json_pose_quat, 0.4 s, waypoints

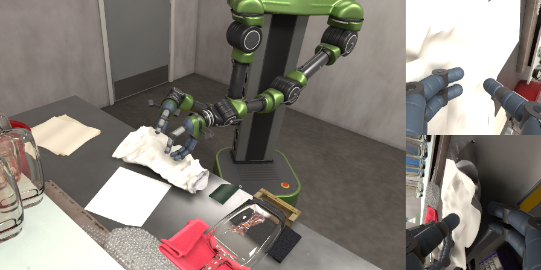R 427 -592 799, 83 -36 -44, -51 -15 -85, 34, tips 0 -26 146, 12 25 147, -12 25 147. L 561 -540 813, 39 -65 -65, 31 -57 76, 24, tips 0 21 145, 12 -20 147, -12 -20 147. Camera 1350 -570 1403, -83 13 -55, 11 99 7
{"right": {"position": [0.427, -0.592, 0.799], "rotation": [0.211, -0.582, 0.616, -0.488], "gripper": 0.034, "thumb": [0.000, -0.026, 0.146], "index": [0.012, 0.025, 0.147], "middle": [-0.012, 0.025, 0.147]}, "left": {"position": [0.561, -0.540, 0.813], "rotation": [0.401, 0.879, 0.229, 0.118], "gripper": 0.024, "thumb": [0.000, 0.021, 0.145], "index": [0.012, -0.020, 0.147], "middle": [-0.012, -0.020, 0.147]}}

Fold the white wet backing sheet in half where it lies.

{"right": {"position": [0.444, -0.601, 0.799], "rotation": [0.206, -0.589, 0.622, -0.473]}, "left": {"position": [0.560, -0.540, 0.806], "index": [0.012, -0.021, 0.147], "middle": [-0.012, -0.021, 0.147]}}
